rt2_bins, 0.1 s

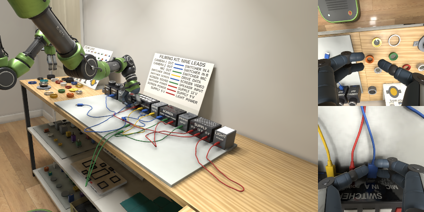R 628 -36 26, -5 7 -100, -19 98 8, 11, tips 0 -13 128, 12 15 130, -12 17 131. L 371 371 176, 0 0 -100, 18 98 0, 24, tips 0 21 129, 12 -20 131, -12 -20 131. Base. Camera -102 -966 447, 68 66 -33, 71 -70 7

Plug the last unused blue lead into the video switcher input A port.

0 129 128 128 129 127 128 255 128 131 126 128 126 127 128 126 127 128 128 128 128 128 128 206 128 128 128 128 128 128 128 128 128 128 128 128
